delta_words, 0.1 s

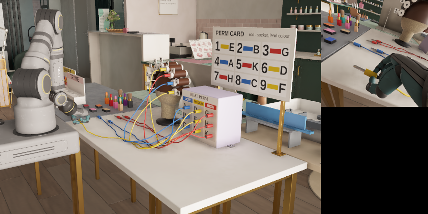R -367 465 1510, -18 88 44, 90 -3 43, 2, tips 15 28 89, 15 49 91, 6 36 59. Base. Camera 486, 0 25 97, 100 0 0

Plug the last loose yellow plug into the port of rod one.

R right 26 up 31 away 12 cw 11 close 2t501507497i501493497m500500498 B500500500
